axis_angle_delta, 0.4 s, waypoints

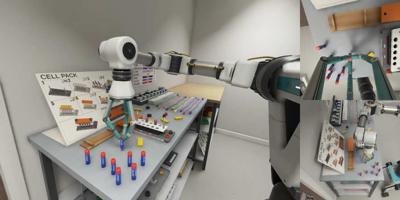R 521 25 65, 1 0 -100, -73 -68 -1, 9, tips 0 -9 198, 10 6 199, -10 6 199. Base. Camera 278 393 325, 35 -90 -27, -93 -37 5

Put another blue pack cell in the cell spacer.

position: 1.1 -12.3 3.0; rotation: -0.17 0.98 -0.08 0.2; gripper: 0.0; thumb: 0.0 1.2 -0.5; index: -1.7 -1.0 -0.7; middle: 1.6 -1.0 -0.7
base: 0.0 0.0 0.0
